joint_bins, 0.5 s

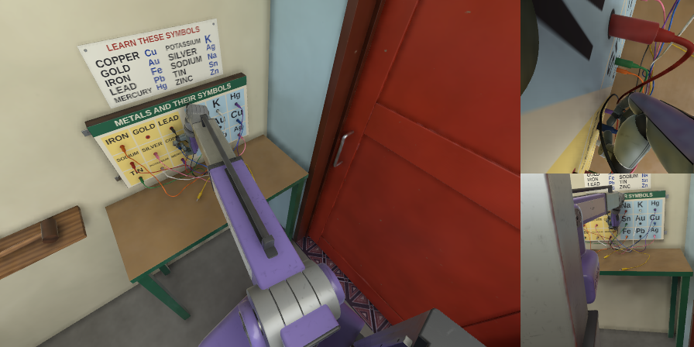R joints 19 90 189 22 -75 100, 792 -142 187, 56 68 -48, -14 -49 -86, 0, tips 15 37 104, 19 59 103, 7 33 76, -8 29 69, -18 31 61. Torso joints 657. Base. Camera 13 116 855, 48 -46 -74, -69 -72 0

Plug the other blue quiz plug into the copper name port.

128 128 128 128 128 128 28 129 122 127 128 131 128 128 128 128 128 129 130 128 128 129 128 128 128 128
